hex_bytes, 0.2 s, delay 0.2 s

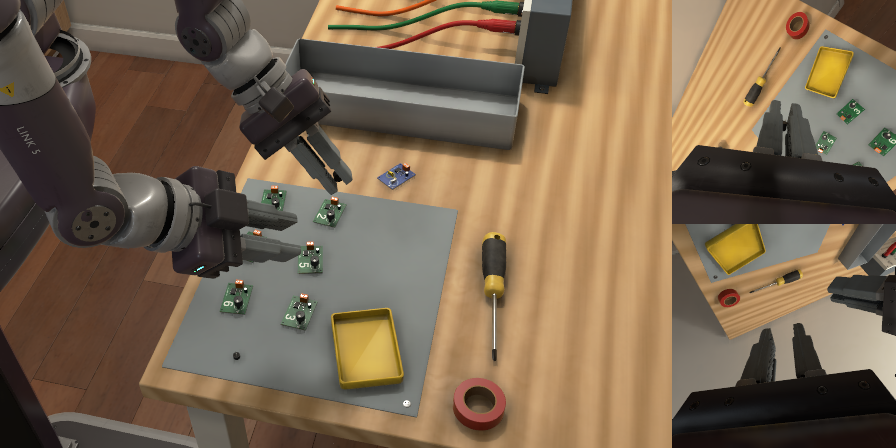R -72 637 593, 72 60 35, -12 -39 91, 24. L -17 674 723, 58 77 -26, -81 52 -25, 11. Camera 890, -2 72 69, 100 2 0

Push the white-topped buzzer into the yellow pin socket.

7A782A7F461373057BBDF89882772E84AA137F7E98
